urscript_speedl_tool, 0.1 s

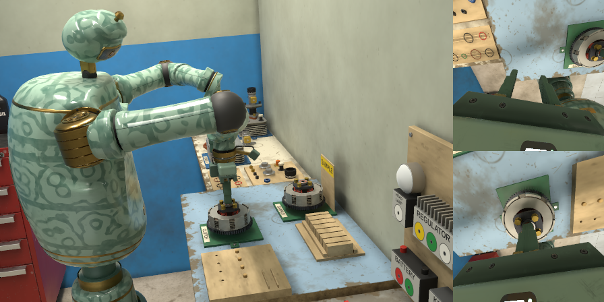R -39 571 1308, -1 100 0, 14 0 -99, 0. L -72 475 1527, 0 100 0, -21 0 -98, 45. Base. Camera 1519, -2 31 95, 100 7 0

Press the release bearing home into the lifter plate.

speedl(in_tool([0.005, -0.007, -0.020, 0.00, 0.03, 0.01]), a=5) # right
rq_move(174) # right
speedl(in_tool([0.000, 0.000, 0.000, 0.00, 0.00, 0.00]), a=5) # left
rq_move(150) # left
set_base([0.000, 0.000, 0.00])
